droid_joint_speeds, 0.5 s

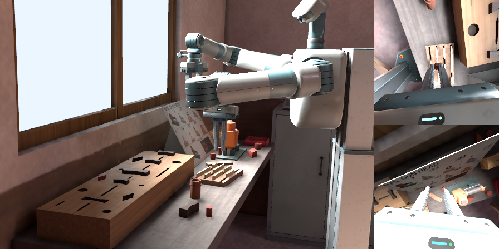R joints 98 46 -82 110 -80 101 -75, 559 -242 290, 0 0 -100, -64 -77 0, 47. L joints 83 33 -88 136 85 -93 -3, 408 111 139, 0 0 -100, 97 -26 0, 14. Torso joints 695. Base. Camera 302 1882 528, 13 -98 -17, -99 -14 2

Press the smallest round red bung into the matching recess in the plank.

[0.00, 0.00, 0.00, 0.00, 0.00, 0.00, 0.00, 0.64, 0.00, 0.51, 0.05, -0.27, 0.02, 0.06, -0.73, 1.00, 0.000, 0.000, 0.000, 0.000]
